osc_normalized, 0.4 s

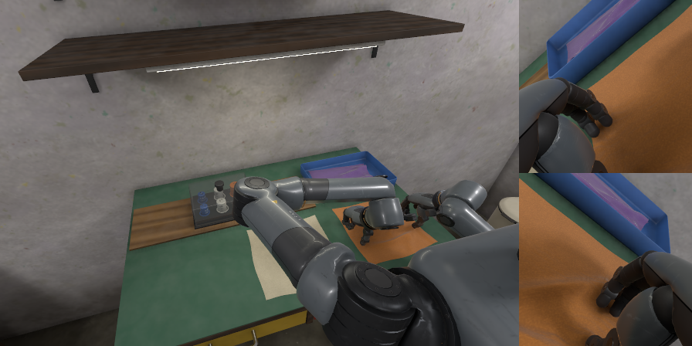R 443 -240 16, 1 1 -100, 100 0 1, 32, tips 17 25 122, 26 73 124, 6 73 123, -13 41 64. L 444 -40 16, 2 -1 -100, -100 0 -2, 59, tips 17 -8 123, 27 -84 124, 6 -83 124, -13 -40 67. Base. Camera -55 386 715, 78 -18 -61, -25 -97 -4

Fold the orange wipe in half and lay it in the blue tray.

[-0.002, -0.001, 0.017, 0.000, 0.008, 0.000, -0.30, -0.011, -0.117, 0.009, 0.002, 0.041, 0.002, 0.000, 0.043, 0.008, 0.000, 0.000, 0.012, 0.007, -0.004, 0.015, 0.000, 0.000, 0.000, -0.30, -0.004, -0.029, 0.001, 0.002, 0.007, 0.001, 0.000, 0.000, 0.000, 0.000, 0.000, 0.000, 0.000, 0.000, 0.000]
